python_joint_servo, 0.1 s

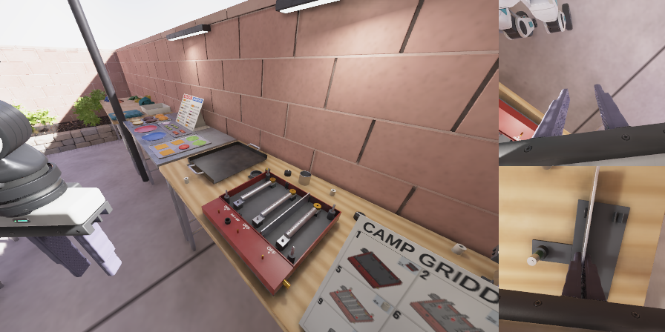R joints 92 98 -105 90 -90 77 49, 310 -613 880, 0 0 -100, -84 -54 0, 3. L joints 115 68 -94 128 -71 99 -118, 330 270 1065, 0 0 -100, 0 100 0, 47. Torso joints 387. Base. Camera 160 -3 1379, 85 -3 -52, -3 -100 0
right.servo_j([1.610, 1.716, -1.835, 1.570, -1.579, 1.348, 0.857])
right.gripper.move(0.003)
left.servo_j([2.010, 1.182, -1.638, 2.238, -1.231, 1.733, -2.063])
left.gripper.move(0.047)
torso.move(0.387)
base.move(0.000, 0.000, 0.000)

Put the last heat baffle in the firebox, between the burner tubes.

right.servo_j([1.629, 1.735, -1.775, 1.594, -1.586, 1.426, 0.863])
right.gripper.move(0.000)
left.servo_j([2.010, 1.184, -1.637, 2.239, -1.231, 1.733, -2.064])
